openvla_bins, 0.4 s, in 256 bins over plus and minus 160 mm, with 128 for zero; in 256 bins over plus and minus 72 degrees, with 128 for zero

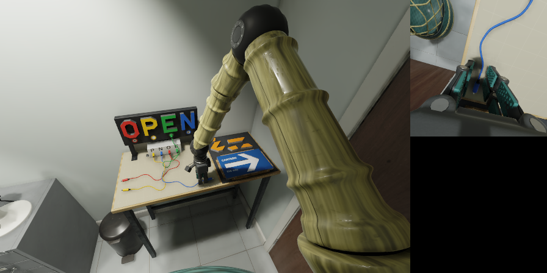R -17 227 871, 4 78 62, -28 -59 76, 29. Camera 756, 0 -79 -62

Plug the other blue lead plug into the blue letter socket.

136 134 142 128 127 128 67
